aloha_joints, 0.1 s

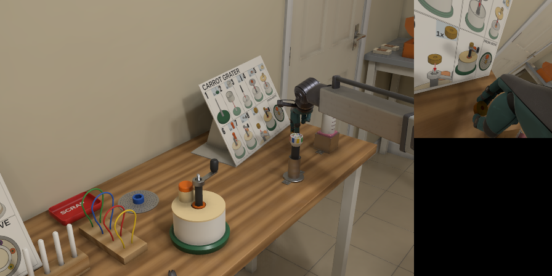R joints 25 85 300 -22 -54 38, 833 -406 929, 0 0 -100, 58 -82 0, 23, tips 15 27 122, 24 64 123, 7 65 123, -8 29 69, -16 30 60. Torso joints 691. Base. Camera 131 945 1635, 57 -69 -44, -77 -63 -2
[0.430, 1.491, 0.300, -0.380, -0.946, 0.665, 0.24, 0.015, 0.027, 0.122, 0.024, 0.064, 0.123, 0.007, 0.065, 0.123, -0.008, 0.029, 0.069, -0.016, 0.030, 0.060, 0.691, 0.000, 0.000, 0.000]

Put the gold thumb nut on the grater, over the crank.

[0.429, 1.491, 0.299, -0.381, -0.946, 0.666, 0.09, 0.016, 0.041, 0.117, 0.023, 0.055, 0.121, 0.006, 0.059, 0.120, -0.008, 0.028, 0.065, -0.016, 0.031, 0.059, 0.691, 0.000, 0.000, 0.000]
